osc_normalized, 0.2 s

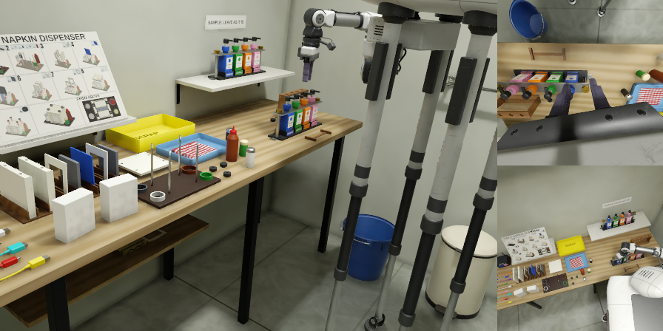R 523 57 269, 1 0 -100, -51 86 -1, 35. Base. Camera -704 1291 581, 72 -58 -38, -60 -80 8

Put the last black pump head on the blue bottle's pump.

[-0.018, 0.081, -0.005, 0.000, 0.000, 0.000, 0.36, 0.000, 0.000, 0.000]
